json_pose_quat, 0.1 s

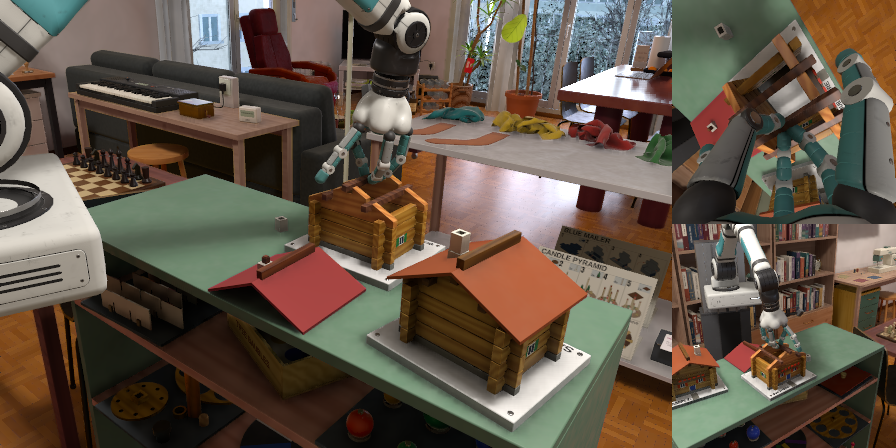R 651 102 156, -6 16 -98, 33 -93 -17, 7, tips 0 -12 146, 89 -29 145, 7 9 145, -7 10 145, -100 -32 140. Base. Camera 87 -694 470, 49 78 -39, 85 -52 3
{"arm": {"position": [0.651, 0.102, 0.156], "rotation": [0.086, -0.982, -0.169, 0.017], "gripper": 0.007, "thumb": [0.000, -0.012, 0.146], "index": [0.089, -0.029, 0.145], "middle": [0.007, 0.009, 0.145], "ring": [-0.007, 0.010, 0.145], "little": [-0.100, -0.032, 0.140]}, "base": [0.000, 0.000, 0.000]}

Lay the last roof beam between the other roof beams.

{"arm": {"position": [0.650, 0.104, 0.153], "rotation": [0.036, -0.985, -0.169, 0.006], "gripper": 0.000, "thumb": [0.000, 0.007, 0.132], "index": [0.090, -0.029, 0.145], "middle": [0.002, -0.007, 0.135], "ring": [-0.003, -0.004, 0.137], "little": [-0.100, -0.032, 0.141]}}
